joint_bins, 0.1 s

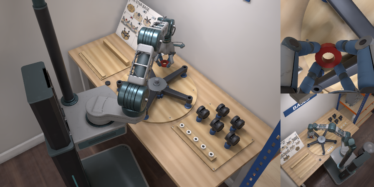R joints 35 -80 45 70 0 64 -144, 542 250 97, 1 1 -100, -99 -15 -1, 45, tips 0 -31 157, 36 0 157, 0 33 157, -31 0 157. Torso joints 585. Base. Camera -83 -820 1130, 27 63 -73, 91 -41 -1

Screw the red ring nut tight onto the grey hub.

143 113 114 147 128 124 122 49 128 128 128 128 128 128 128 128 128 128 128 128 128 128 128 128
